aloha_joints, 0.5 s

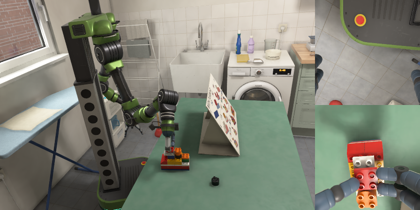R joints 55 18 112 -32 -97 -143, 311 -662 969, -2 -6 -100, 26 96 -6, 21, tips 0 -19 129, 12 19 131, -12 19 131. L joints 0 -29 79 0 -87 0, 104 219 522, 4 0 -100, -100 0 -4, 126, tips 0 75 145, 12 -74 147, -12 -74 147. Torso joints 602. Base. Camera 220 -1521 1627, 6 89 -44, 99 -12 -11
[-0.002, -0.509, 1.371, 0.003, -1.522, -0.005, 1.00, 0.000, 0.075, 0.145, 0.012, -0.074, 0.147, -0.012, -0.074, 0.147, 0.958, 0.313, 1.949, -0.563, -1.697, -2.503, 0.17, 0.000, -0.019, 0.129, 0.012, 0.019, 0.131, -0.012, 0.019, 0.131, 0.602, 0.000, 0.000, 0.000]

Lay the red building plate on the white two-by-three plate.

[-0.002, -0.509, 1.371, 0.002, -1.522, -0.005, 1.00, 0.000, 0.075, 0.145, 0.012, -0.074, 0.147, -0.012, -0.074, 0.147, 0.969, 0.331, 1.923, -0.544, -1.705, -2.505, 0.05, 0.000, -0.015, 0.127, 0.012, 0.017, 0.130, -0.012, 0.016, 0.129, 0.602, 0.000, 0.000, 0.000]
